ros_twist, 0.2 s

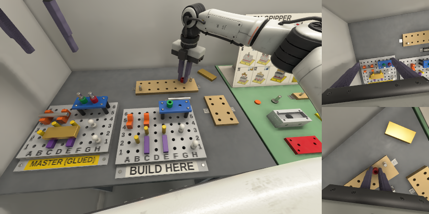R 592 -223 879, 0 -1 -100, -79 -61 0, 21. L 570 233 1088, 0 0 -100, -14 -99 0, 121. Base. Head -12 51. Camera 144 -16 1254, 61 -13 -78, -21 -98 0

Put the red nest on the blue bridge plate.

right_twist: {linear: {x: 0.000, y: 0.000, z: 0.057}, angular: {x: 0.00, y: 0.00, z: 0.00}}
right_gripper: {position: 0.000}
left_twist: {linear: {x: 0.000, y: 0.000, z: 0.000}, angular: {x: 0.00, y: 0.00, z: 0.00}}
left_gripper: {position: 0.121}
cmd_vel: {linear: {x: 0.000, y: 0.000}, angular: {z: 0.00}}
head: {pan: 0.00, tilt: 0.00}
